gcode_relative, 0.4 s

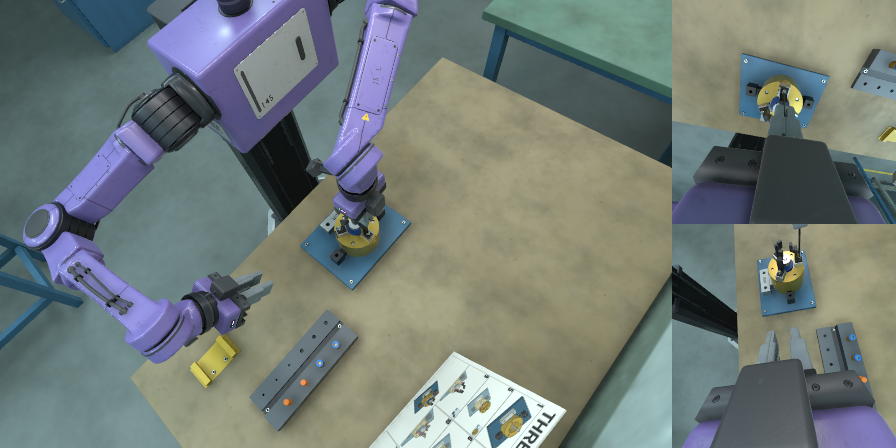R 384 -354 192, 0 71 -71, 100 0 0, 20. L 444 -117 177, 0 0 -100, 5 -100 0, 3. Base. Camera 715 -342 898, -38 22 -90, 74 66 -15

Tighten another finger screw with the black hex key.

T2 G91 G1 X0.7 Y-0.2 Z-0.4 A0.0 B0.0 C19.2 S0.3
